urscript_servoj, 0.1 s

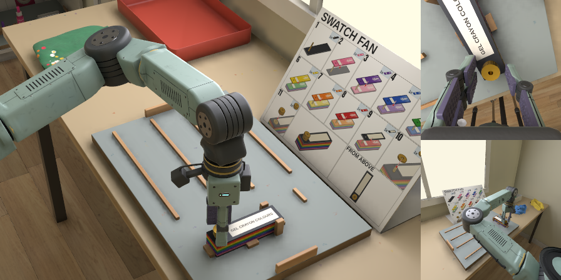R joints 2 103 78 100 75 99 117, 517 -397 77, 0 0 -100, -66 -75 0, 42. Torso joints 552. Base. Camera -49 -916 903, 56 54 -63, 70 -71 1
servoj([0.0328, 1.7960, 1.3657, 1.7488, 1.3075, 1.7295, 2.0345])
rq_move(166)
set_torso([0.552])
set_base([0.000, 0.000, 0.0000])

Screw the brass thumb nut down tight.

servoj([0.0332, 1.7971, 1.3643, 1.7475, 1.3061, 1.7310, 2.0357])
set_base([0.000, 0.000, 0.0001])
